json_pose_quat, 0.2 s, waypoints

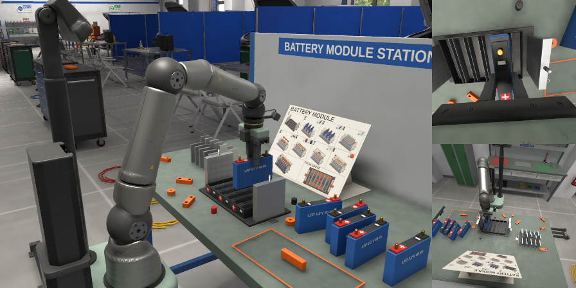R 511 99 176, 0 0 -100, -1 -100 0, 27. Base. Camera -232 -885 634, 49 81 -31, 85 -52 -2
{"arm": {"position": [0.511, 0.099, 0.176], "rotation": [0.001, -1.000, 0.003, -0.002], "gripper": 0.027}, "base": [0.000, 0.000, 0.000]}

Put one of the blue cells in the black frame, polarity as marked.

{"arm": {"position": [0.510, 0.099, 0.142], "rotation": [0.001, -1.000, -0.005, 0.001], "gripper": 0.000}}
